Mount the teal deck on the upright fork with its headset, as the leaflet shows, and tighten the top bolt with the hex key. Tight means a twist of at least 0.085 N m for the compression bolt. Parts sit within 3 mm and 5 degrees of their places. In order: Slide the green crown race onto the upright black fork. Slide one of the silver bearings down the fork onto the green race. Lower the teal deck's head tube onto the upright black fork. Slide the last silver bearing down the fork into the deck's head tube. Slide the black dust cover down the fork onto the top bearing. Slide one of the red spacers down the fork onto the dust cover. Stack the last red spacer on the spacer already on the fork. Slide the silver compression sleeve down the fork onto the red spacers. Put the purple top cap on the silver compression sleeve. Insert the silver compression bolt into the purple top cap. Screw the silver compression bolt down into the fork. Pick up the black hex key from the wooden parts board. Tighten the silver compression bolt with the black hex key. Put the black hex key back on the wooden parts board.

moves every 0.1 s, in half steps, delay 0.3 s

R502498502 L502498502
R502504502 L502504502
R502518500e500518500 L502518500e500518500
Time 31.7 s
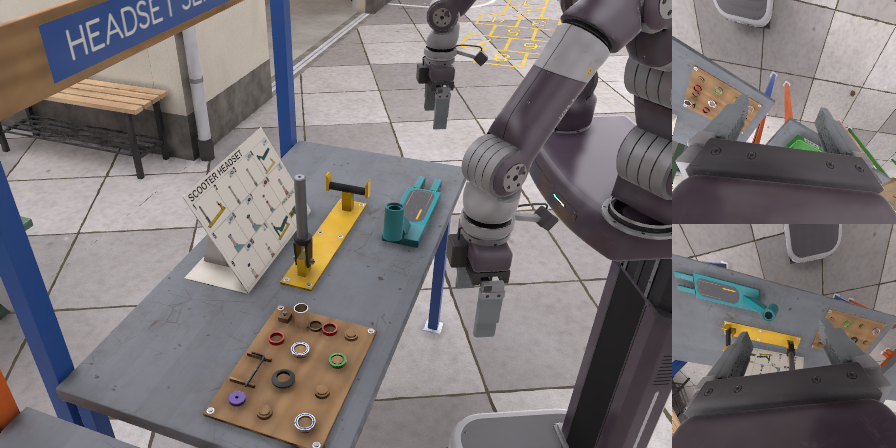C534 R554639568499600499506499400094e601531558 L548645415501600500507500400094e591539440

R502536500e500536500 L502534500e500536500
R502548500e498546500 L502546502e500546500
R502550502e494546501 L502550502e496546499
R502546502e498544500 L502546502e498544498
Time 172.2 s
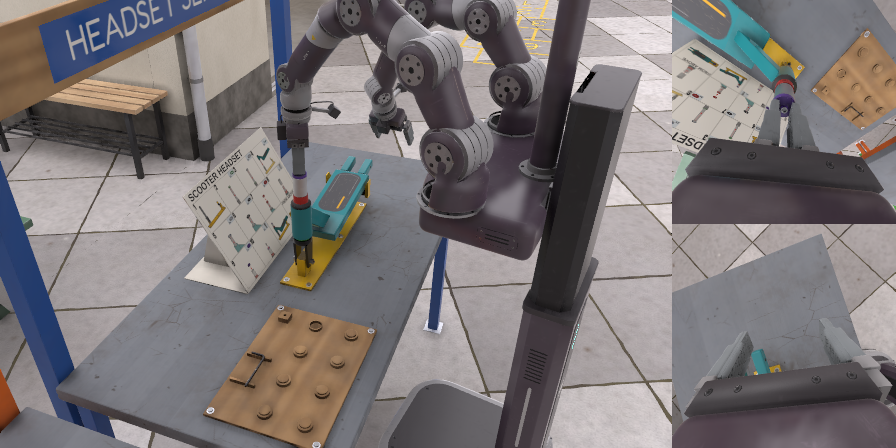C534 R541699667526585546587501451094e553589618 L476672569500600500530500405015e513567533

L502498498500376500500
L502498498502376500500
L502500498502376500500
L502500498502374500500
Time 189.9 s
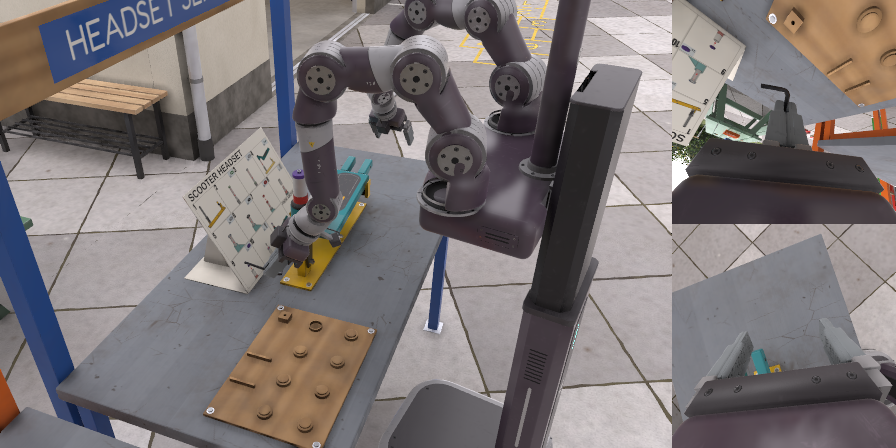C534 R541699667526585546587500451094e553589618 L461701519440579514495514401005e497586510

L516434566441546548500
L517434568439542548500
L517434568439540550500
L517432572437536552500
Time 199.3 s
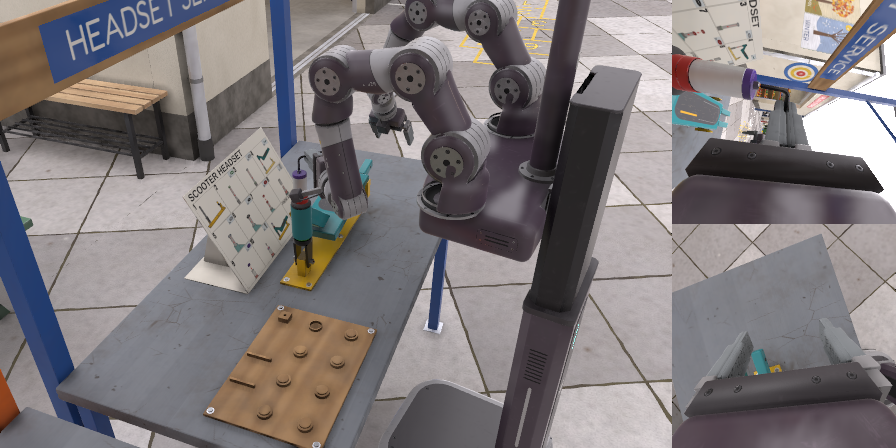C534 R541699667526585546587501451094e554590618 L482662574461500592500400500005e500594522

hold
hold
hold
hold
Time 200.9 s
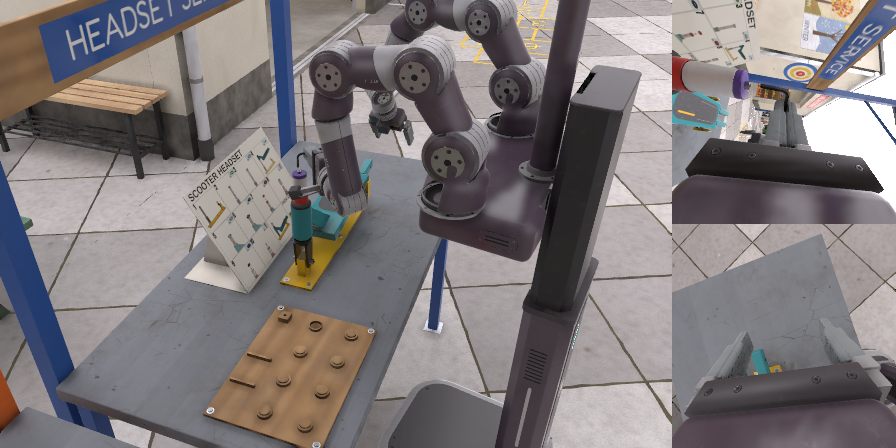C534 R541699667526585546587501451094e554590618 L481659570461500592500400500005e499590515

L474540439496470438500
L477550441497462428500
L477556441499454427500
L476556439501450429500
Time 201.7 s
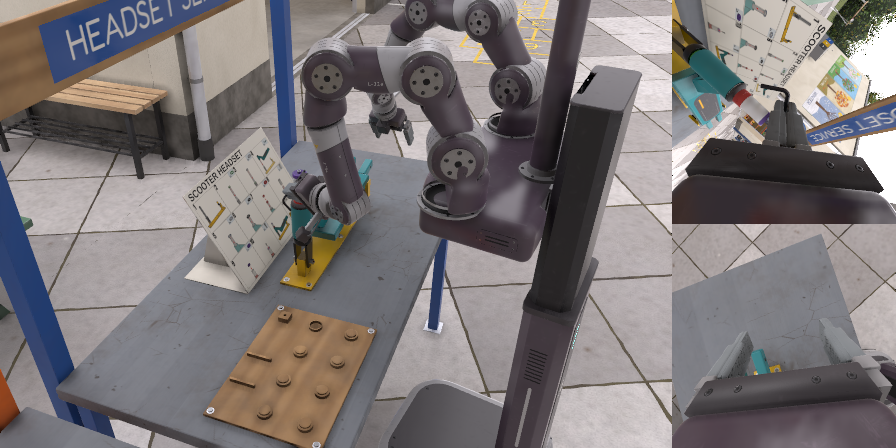C534 R541699667526585546587501451094e554590618 L470674542440537571435425485005e496584501

L482550438512428450500
L484550438513426453500
L485552440512424460500
L485550442512424462500
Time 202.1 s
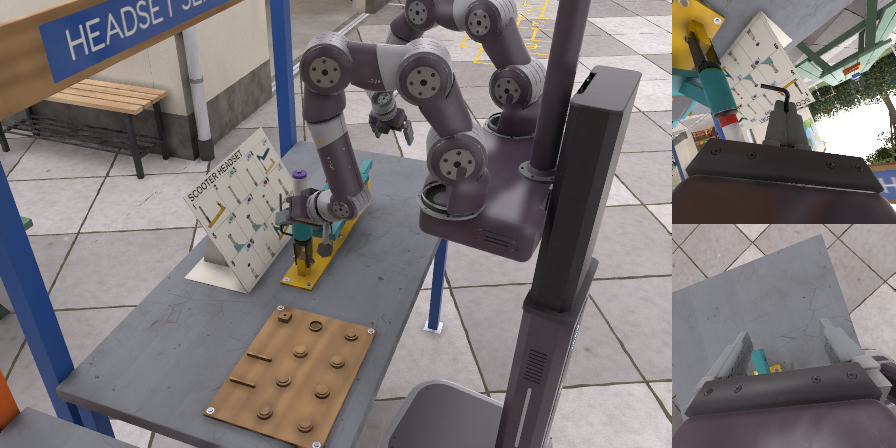C534 R541699667526585546587501451094e554590618 L465685530434559546426458447005e496582504

L487552441517426463500
L489554441523428464500
L489558441525426464500
L489560441525426464500
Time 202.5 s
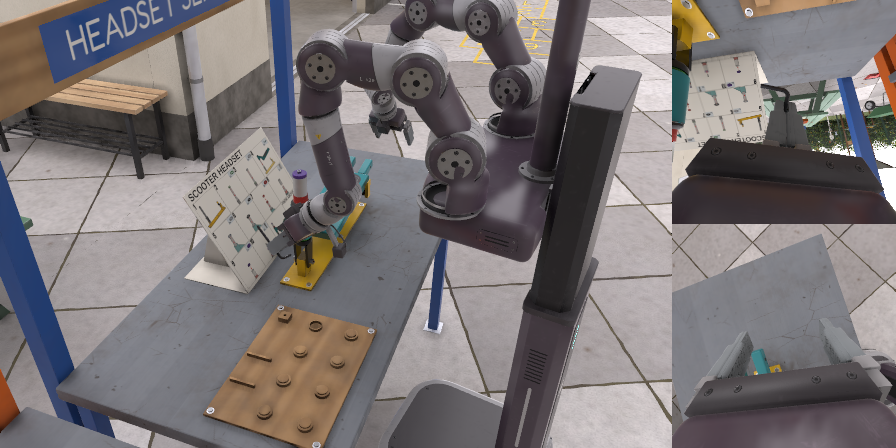C534 R541699667526585546587501451094e554590618 L462696517437575517456483412005e494583508

L489560443523424466500
L491558445521422468500
L491558445518422471500
L491558445516422471500
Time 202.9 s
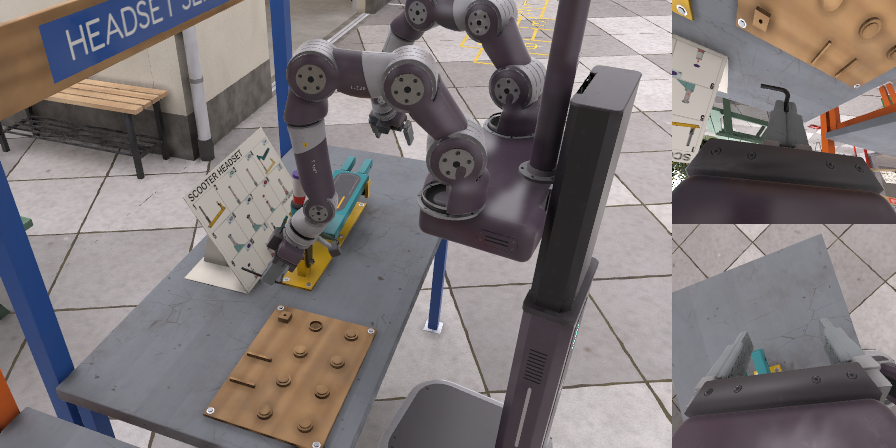C534 R541699667526585546587501451094e554590618 L459708505453588502506506400005e488589503

L492556449512424474500
L493552453508430476500
L494540464505446483500
L499528478502462490500
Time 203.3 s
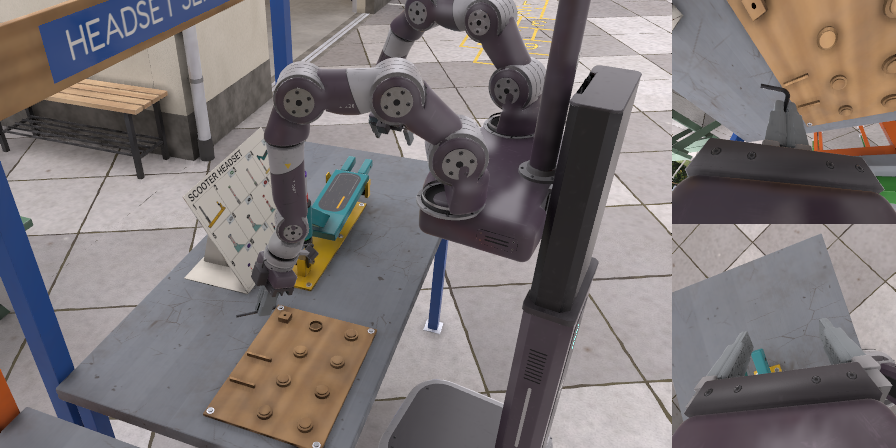C534 R541699667526585546587501451094e554590618 L457721494475597493561510421005e482598496

L500520484501474494500
L500518486501476494500
L498516488501478494500
L498518488499478494500
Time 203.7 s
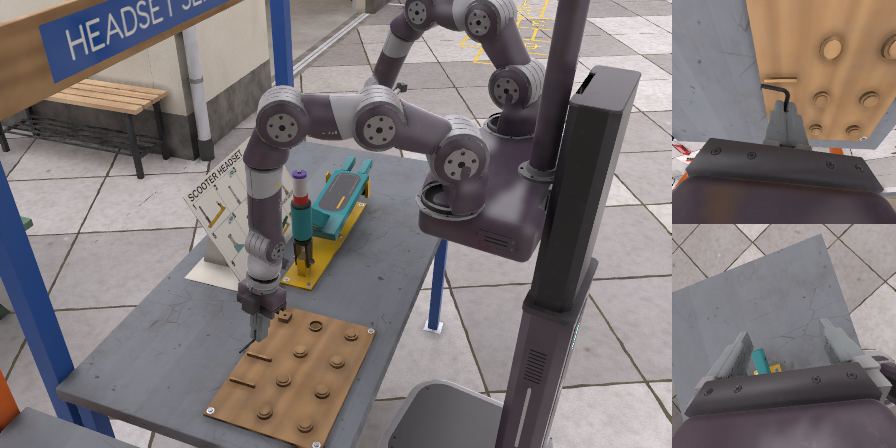C534 R541699666526585546587501451094e554590618 L456730487490599491585504448005e475604493

L498526490501482494500
L499540492501490496500
L499540494
L499528496
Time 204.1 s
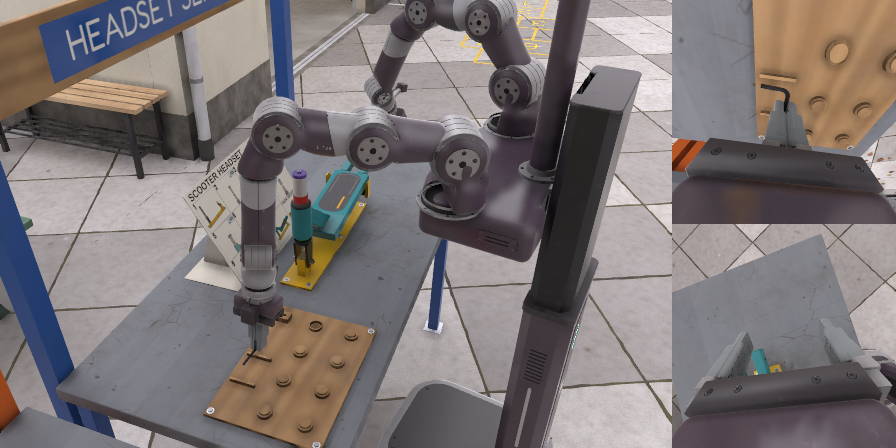C534 R541699666526585546587501451094e554590618 L456734485495599490592501462005e474610491

L500516500
L502510500
L502504500
hold
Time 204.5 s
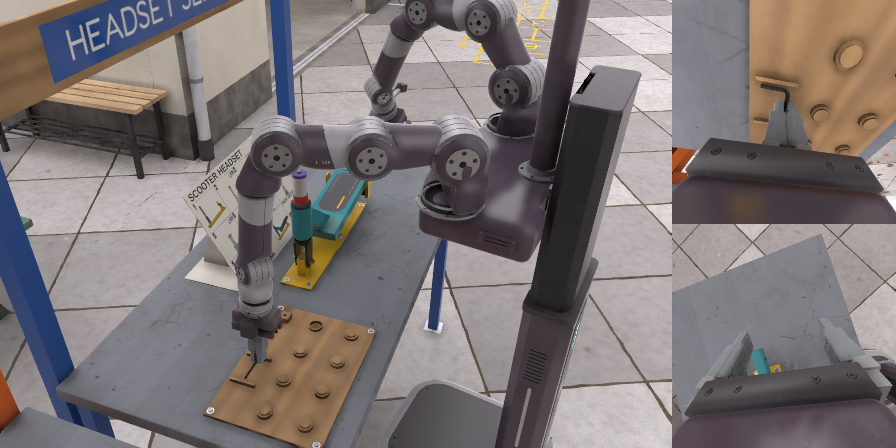C534 R541699666526585546587501451094e554590618 L455742484497599490593499464005e473617490

hold
hold
hold
L504498501
L505498503
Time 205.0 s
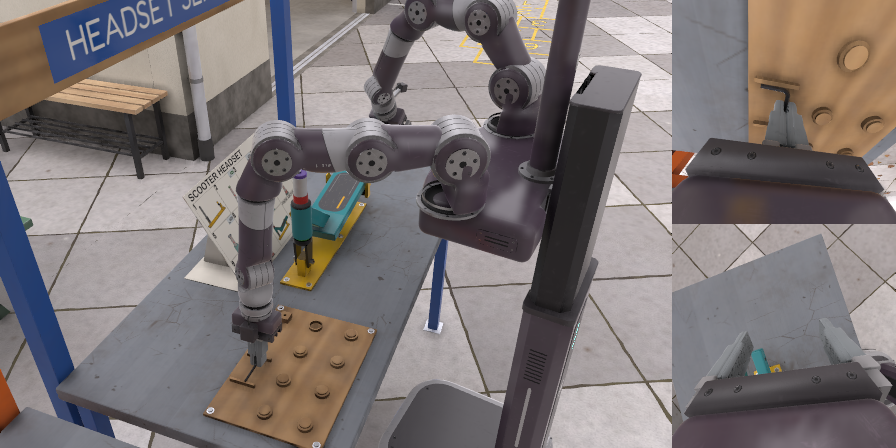C534 R541699666526585546587501451094e554590618 L455743484497599490593500464005e473617490

hold
hold
hold
L502502500
L502508498
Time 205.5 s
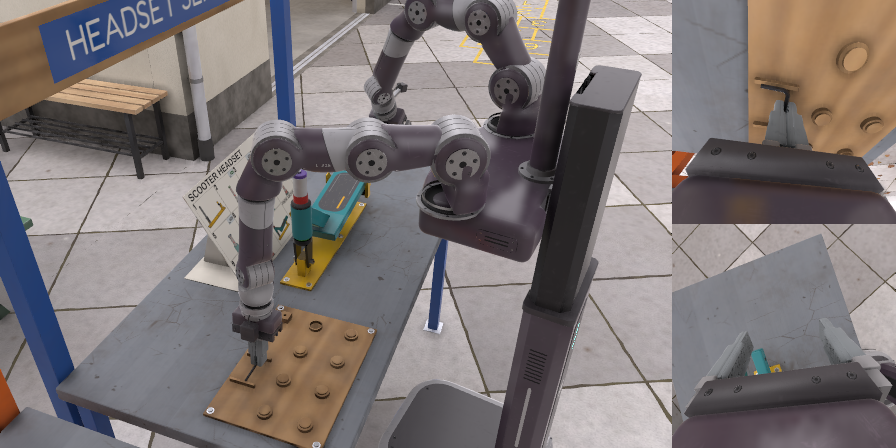C534 R541699666526585546587501451094e554590618 L455743484497599490593500464005e473617491

L504510497
L504510499
L502506500
L502504500500500500519
hold
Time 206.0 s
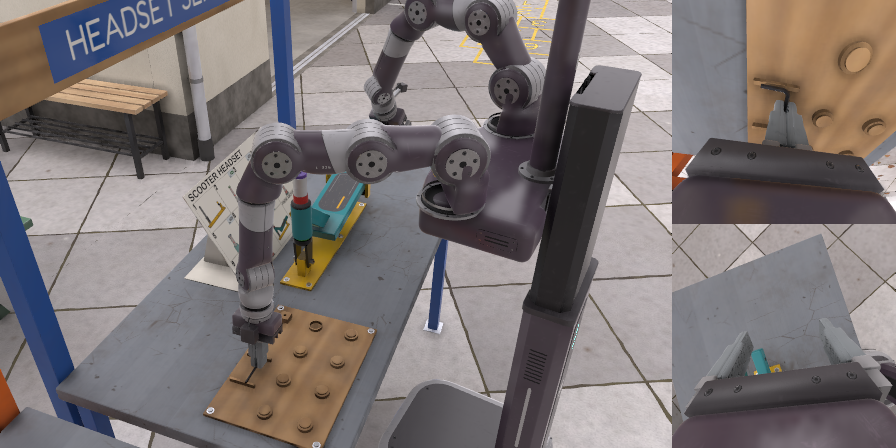C534 R541699666526585546587501451094e554590618 L455745484497599490593499464005e473620490

hold
hold
hold
hold
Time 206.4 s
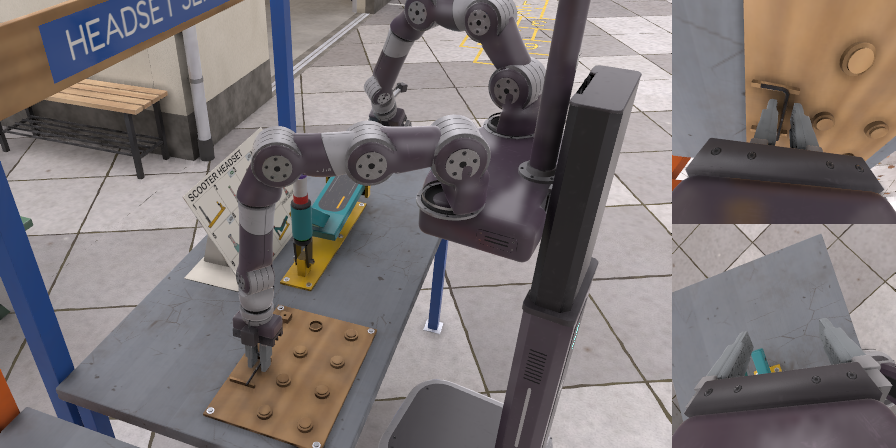C534 R541699666526585546587501451094e554590618 L455746484497599490593499464024e473620490

L502478500
L502456500500500500508
L504430499
L506416499500500500507
L506414499
L506424501
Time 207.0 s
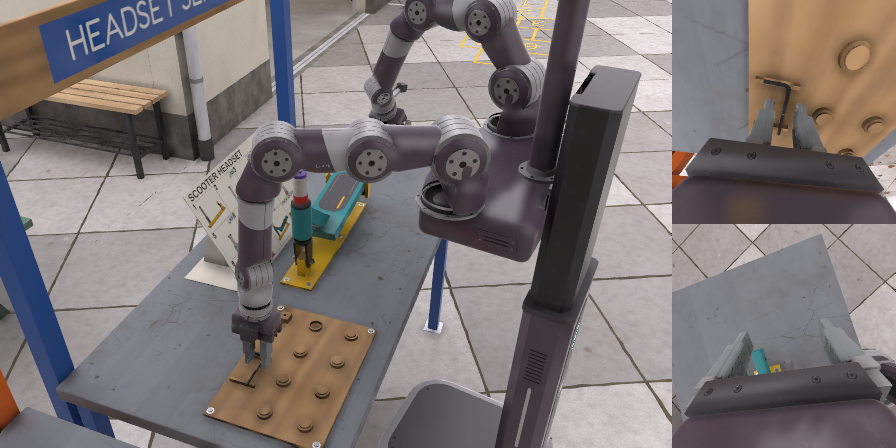C534 R541699666526585546587501451094e554590618 L455740484497599490593499464032e473613490

L506446501
L504468501
L504486499
L504494499
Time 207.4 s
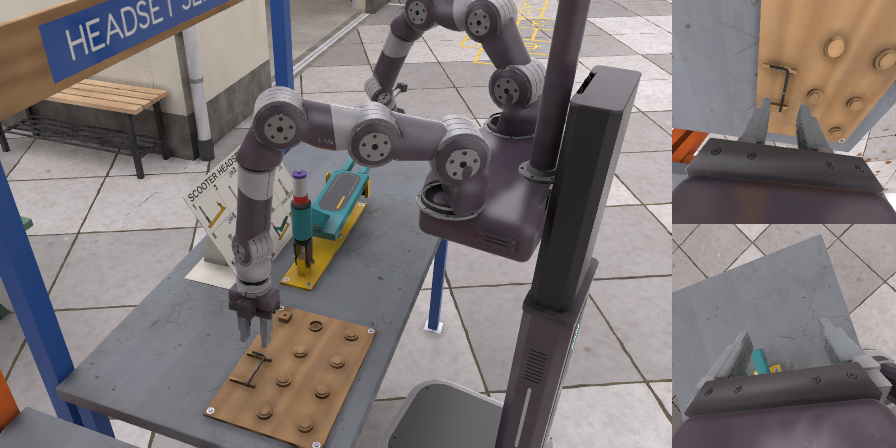C534 R541699666526585546587501451094e554590618 L455724484496599490593500464039e476598490

hold
hold
hold
hold
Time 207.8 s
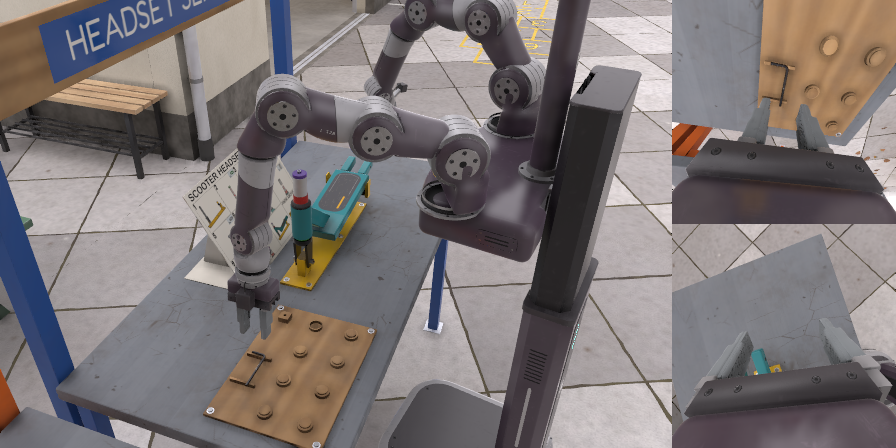C534 R541699666526585546587501451094e554590618 L455721484497599490593499464039e477596490

hold
hold
hold
hold
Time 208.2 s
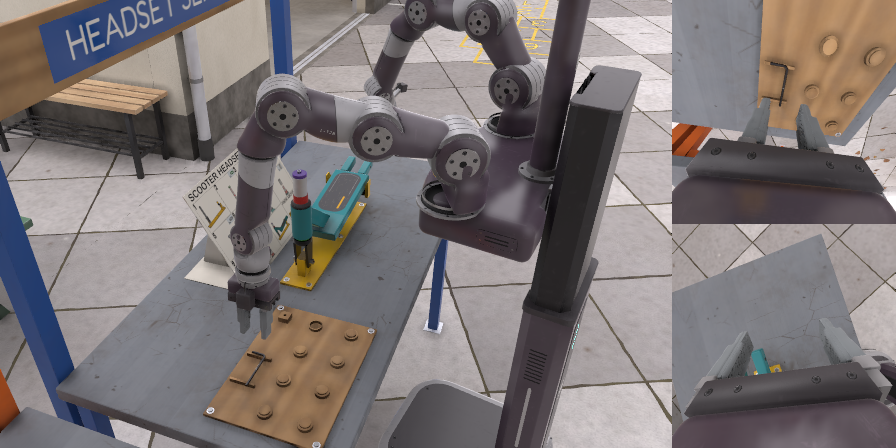C534 R541699666526585546587501451094e554590618 L455721484497599490593499464039e477597490

hold
hold
hold
hold
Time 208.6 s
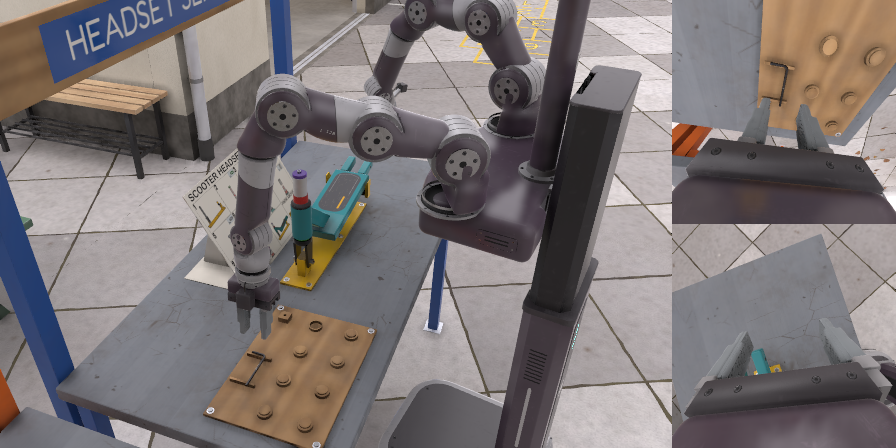C534 R541699666526585546587501451094e554590618 L455721484497599490593499464039e477597490

done
